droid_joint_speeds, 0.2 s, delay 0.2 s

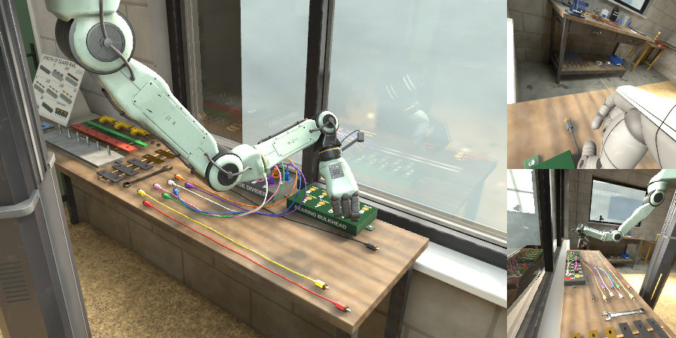R joints -23 31 71 -37 -108 118, 672 102 83, 25 1 -97, -18 -98 -5, 12, tips 22 34 129, 23 79 131, 8 52 90, -14 48 80. Torso joints 686. Base. Camera 182 -883 742, 19 88 -44, 98 -21 0

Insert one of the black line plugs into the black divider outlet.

[0.06, 0.21, -0.69, 0.09, 0.23, 0.85, 0.89, 0.000, 0.000, 0.000, 0.000, 0.000, 0.000, 0.000, 0.000, 0.000, 0.000, 0.000, 0.000, 0.000, 0.000, 0.000, 0.00]
